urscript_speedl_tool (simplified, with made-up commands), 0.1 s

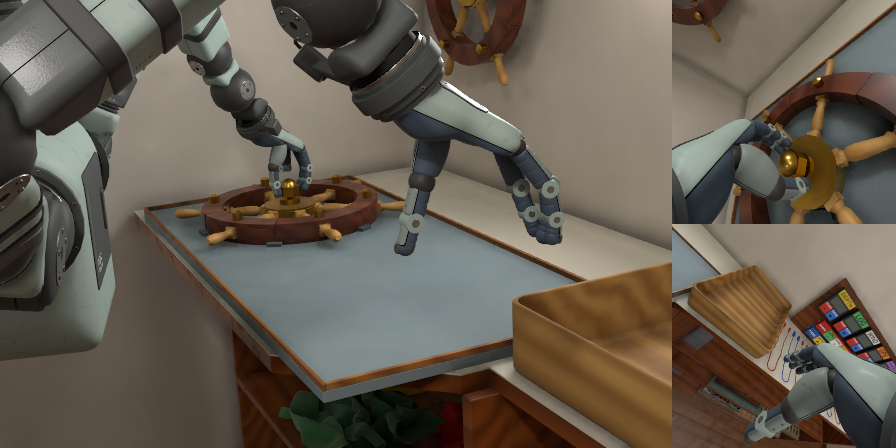R 85 198 659, 0 100 1, 98 0 20, 81, tips 13 -10 103, 18 89 104, 3 90 105, -11 90 102. L -102 370 1567, -1 100 -1, -67 -1 -74, 42, tips 12 -12 105, 20 -67 105, 5 -67 105, -9 -34 55. Base. Camera 438, -2 27 96, 100 7 0

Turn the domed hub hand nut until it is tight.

right: speedl(in_tool([-0.003, -0.002, 0.000, 0.00, 0.00, 0.00]), a=5)
right: rq_move(0)
right: set_thumb([0.000, 0.000, 0.000])
right: set_index([0.000, 0.000, 0.000])
right: set_middle([0.000, 0.000, 0.000])
right: set_ring([0.000, 0.000, 0.000])
left: speedl(in_tool([0.007, -0.002, 0.005, 0.05, 0.02, -1.84]), a=5)
left: rq_move(122)
left: set_thumb([0.000, 0.000, 0.000])
left: set_index([0.000, 0.000, 0.000])
left: set_middle([0.000, 0.000, 0.000])
left: set_ring([0.000, 0.000, 0.000])
set_base([0.000, 0.000, 0.00])
